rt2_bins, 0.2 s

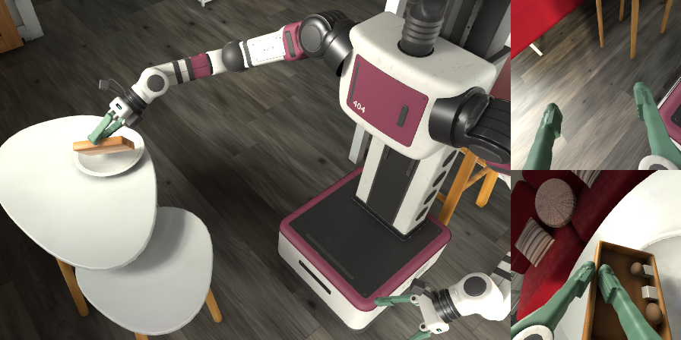R 571 -495 600, 89 -3 -46, -43 -42 -80, 5. L 284 269 428, 65 -43 -63, -58 -81 -5, 100. Camera 758 378 1392, -42 -51 -75, -78 63 1

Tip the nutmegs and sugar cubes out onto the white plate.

0 126 119 125 152 115 114 255 128 128 128 128 128 128 0
